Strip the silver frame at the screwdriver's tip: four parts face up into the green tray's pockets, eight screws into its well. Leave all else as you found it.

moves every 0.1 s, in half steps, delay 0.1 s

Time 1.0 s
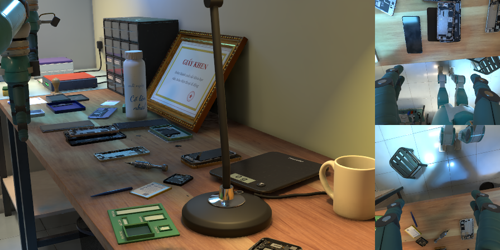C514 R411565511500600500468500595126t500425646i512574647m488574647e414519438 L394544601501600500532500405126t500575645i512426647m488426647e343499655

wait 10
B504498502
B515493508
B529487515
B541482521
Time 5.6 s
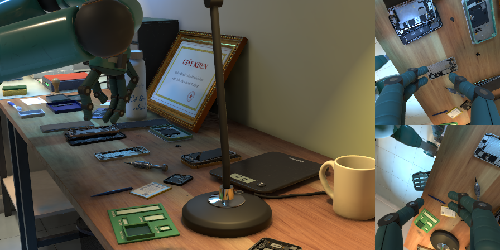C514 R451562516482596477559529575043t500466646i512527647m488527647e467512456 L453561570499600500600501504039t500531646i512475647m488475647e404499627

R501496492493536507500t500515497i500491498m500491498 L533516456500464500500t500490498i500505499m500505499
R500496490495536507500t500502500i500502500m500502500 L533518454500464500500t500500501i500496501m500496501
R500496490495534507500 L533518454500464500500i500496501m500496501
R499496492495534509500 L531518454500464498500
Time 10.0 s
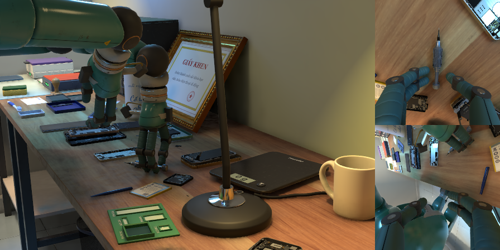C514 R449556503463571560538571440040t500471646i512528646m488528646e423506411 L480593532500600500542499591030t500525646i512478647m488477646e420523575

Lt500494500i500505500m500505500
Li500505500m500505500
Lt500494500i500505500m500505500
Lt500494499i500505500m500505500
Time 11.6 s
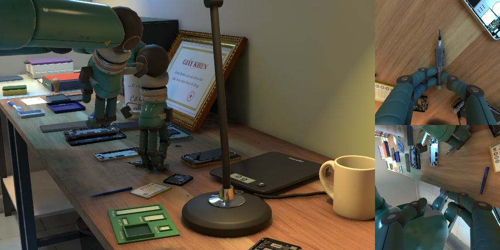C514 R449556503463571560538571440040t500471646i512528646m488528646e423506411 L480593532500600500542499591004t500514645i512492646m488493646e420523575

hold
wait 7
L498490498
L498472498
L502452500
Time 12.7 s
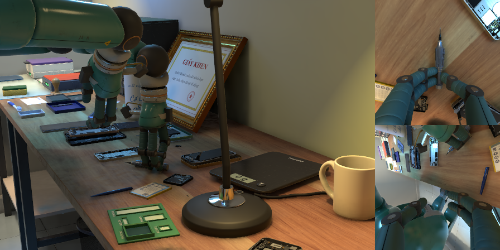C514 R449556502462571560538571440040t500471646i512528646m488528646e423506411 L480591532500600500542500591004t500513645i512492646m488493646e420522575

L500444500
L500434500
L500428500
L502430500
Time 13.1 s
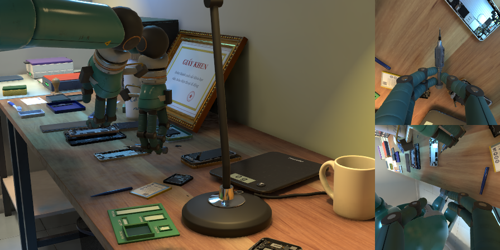C514 R449556502462571560538571440040t500471646i512528646m488528646e423506411 L480579531500600500542500591004t500513645i512492646m488493646e419515575

L500442500
L500466500
hold
hold
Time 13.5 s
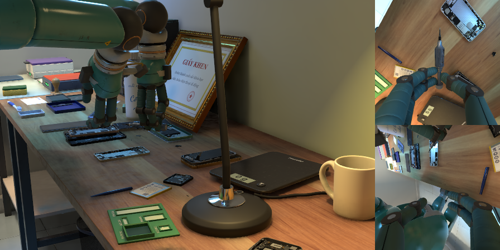C514 R449556502463571560538571440040t500471646i512528646m488528646e423506411 L480568531500600500542500591004t500513645i512492646m488493646e418511574

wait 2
R500498500 L500500500
R500488500e495474505 L500488500e498490500
R500472500e491446508 L500470500e495476497
R498456500500500498500e491432508 L500452500502500498500e495466493
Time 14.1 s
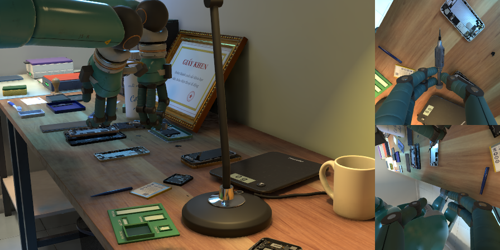C514 R449555502463571560538571440040t500471646i512528646m488528646e422504411 L480568531500600500542500591004t500513645i512492646m488493646e418510573

R500448500e491430508 L500446500e492462491
R500450500e493436507 L500450500e492462489
R500458500e497442507 L500460500e492468487
R502470500e501448506 L500474500e494476487
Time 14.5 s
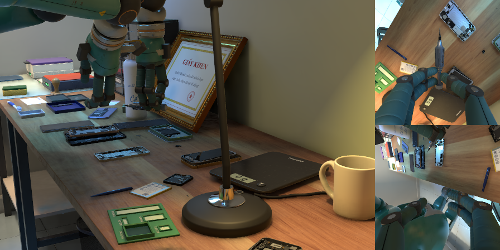C514 R449543502463571560538570440040t500471646i512528646m488528646e421487413 L480556532501600501542499591004t500513645i512492646m488493646e416501571

R502490500500500502500e505462505 L500492500498500502500e496488490
Re505484503 L500504498
hold
R500500500
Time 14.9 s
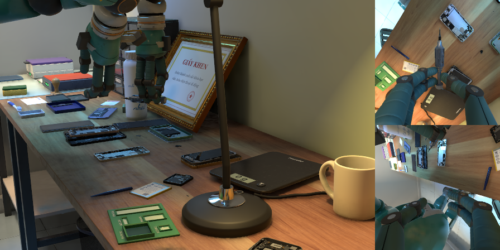C514 R449541502462571560537571440040t500471646i512528646m488528646e422482414 L480554531500600500542500591004t500513645i512492646m488493646e416500569

hold
L500498502
L495500507499504494500
L484502515496510488500
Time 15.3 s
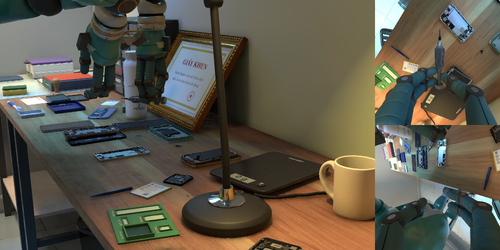C514 R449541502462571560538571440040t500471646i512528646m488528646e421482414 L480554531500600500542500591004t500513645i512492646m488493646e416500569

L475502520493512485500
L469502523489516484500
L464504526489520480500
L458506529486522478500
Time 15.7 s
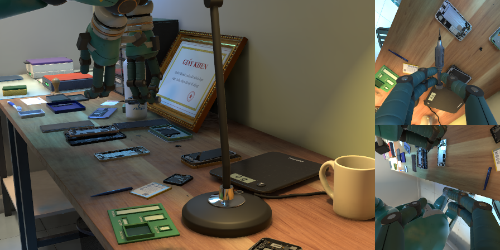C514 R449541502462571560538571440040t500471646i512528646m488528646e421482414 L475555536512599494551499586004t500513645i512492646m488493646e415491595

L457508531485522480500
L458506531485522480500
L458506531485522480500
R505500515 L458506531483522481500
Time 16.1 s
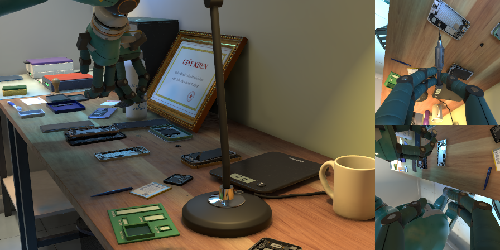C514 R449541502462571560538571440040t500471646i512528646m488528646e421482414 L467556542527594481564498577004t500513645i512492646m488493646e408490617

R510502539 L460506531481522481500
R513504557 L461508533481522481500
R516504562 L461508533481522483500
R516504562 L462506530481522483500i500508497m500507497
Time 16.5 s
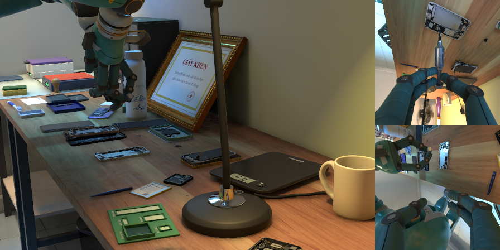C514 R451542511462571560538571440040t500471646i512528646m488528646e432490416 L459557549536586463575497566004t500513645i512492646m488493646e398495635

R516504562 L462506530479522483500
R516504562500502500500 L462506530479520485500
R514504563 L466508530480520487500
R514504563 L477506520487514492500
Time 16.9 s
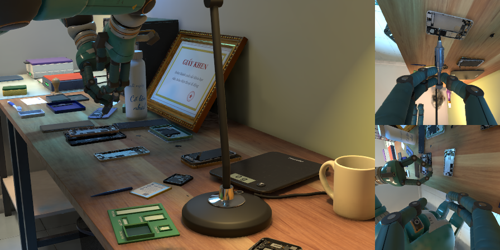C514 R455542524463571560537570440040t500471646i512528646m488528646e445503423 L451559555538575446584496554004t500513645i512492646m488493646e386503649

R516504562 L491502510493506497500
R516506560
R512508559
R504514550500500500500
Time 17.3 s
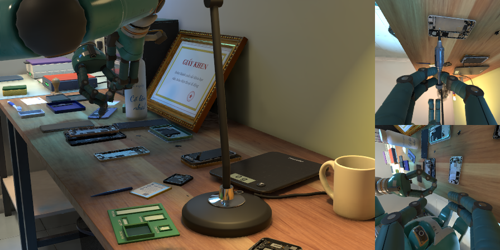C514 R458544538463571560537571440040t500471646i512528646m488528646e456512434 L449559557537571440587496550004t500513645i512492646m488493646e384505651

R496520539
R491524530
R486526525
R489522518
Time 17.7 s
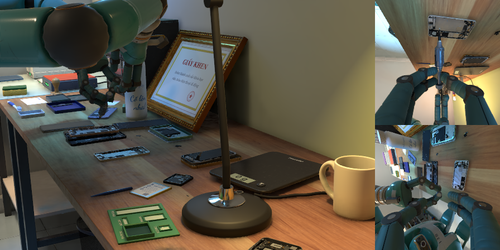C514 R457548546463571560538571440040t500471646i512528646m488528646e460516440 L449559557537571440587496550004t500513645i512492646m488493646e384505651

hold
hold
hold
hold
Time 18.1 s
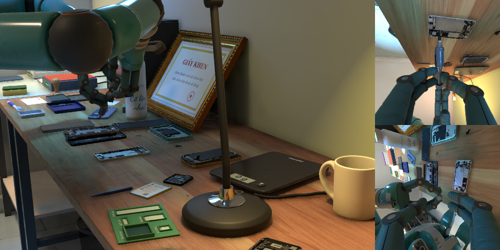C514 R456550547463571560538571440040t500471646i512528646m488528646e460516440 L449559557537571440587497550004t500513645i512492646m488493646e384505651

R498502500
R489512506500500502500
R480526511e503504506
R479532520
R482530523
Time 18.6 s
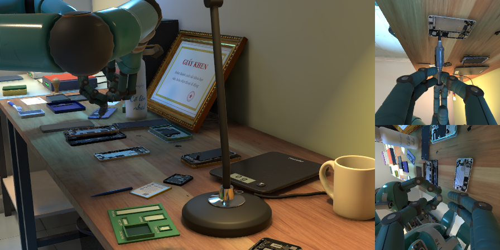C514 R453553549462570560537571440040t500471646i512528646m488528646e461518442 L449559557537571440587497550004t500513645i512492646m488493646e384505651

R482532525
R482534527
R484532527
R484530527
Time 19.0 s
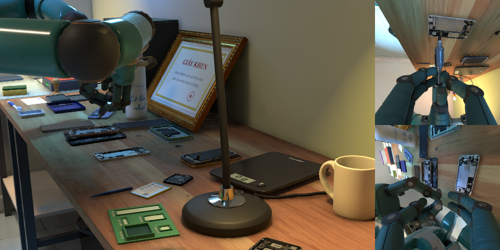C514 R449560555462570560537571440040t500471646i512528646m488528646e463522446 L449559557537571440587497550004t500513645i512492646m488493646e384505651

R485526523
R489520518
R493512509
hold
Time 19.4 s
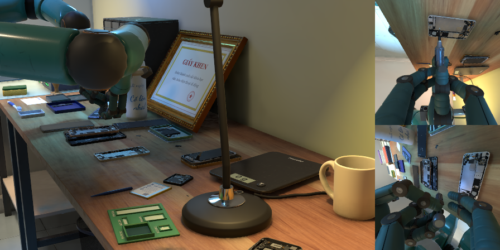C514 R447565559462570560537571440040t500471646i512528646m488528646e464525449 L449559557537571440587497550004t500513645i512492646m488493646e384505651

hold
Rt500504500i500496500m500496500
Rt500505500i500495500m500495500
R500500500t500505500
Rt500505500i500495500m500495500
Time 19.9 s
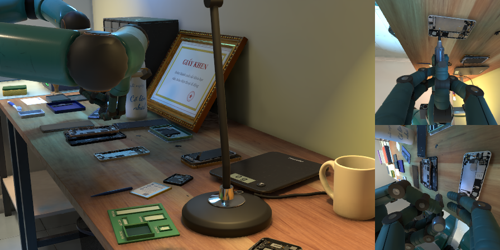C514 R446565559462570560537571440033t500475645i512524646m488524646e464525449 L449559557537571440587497550004t500513645i512492646m488493646e384505651

Rt500505500i500495500m500495500
Rt500505500i500495500m500495500
Rt500505500i500495500m500495500
Rt500505500i500495500m500495500
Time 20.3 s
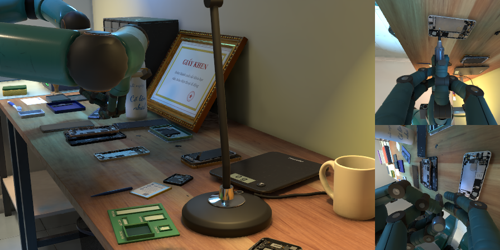C514 R446565559462570560537571440022t500480645i512519646m488519646e464525449 L449559557537571440587497550004t500513645i512492646m488493646e384505651

Rt500505500i500495500m500495500
Rt500505500i500495500m500495500
Rt500505500i500495500m500495500
Rt500503500i500495500m500499500
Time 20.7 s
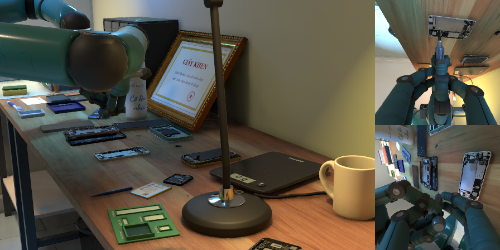C514 R446565559462570560537571440011t500486646i512513647m488514647e464525449 L449559557537571440587497550004t500513645i512492646m488493646e384505651

Rt500499500i500495500
Ri500495500m500500499 Lt500494498i500506497m500504498
Ri500495500
Rt500502499i500499499m500498499
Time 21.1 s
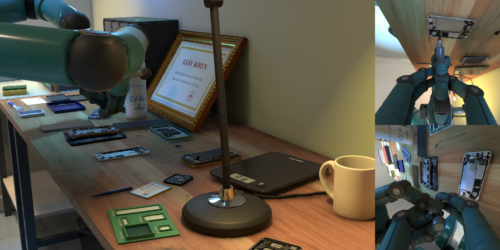C514 R446565559462570560537571440009t500485646i512509647m488515647e464525449 L449559557537571440587497550004t500514645i512492646m488493646e384505651

Rt500510496i500495497m500493498
Rt500514495i500492496m500490497
Rt500515494i500490496m500489496
Rt500514494i500490496m500488496
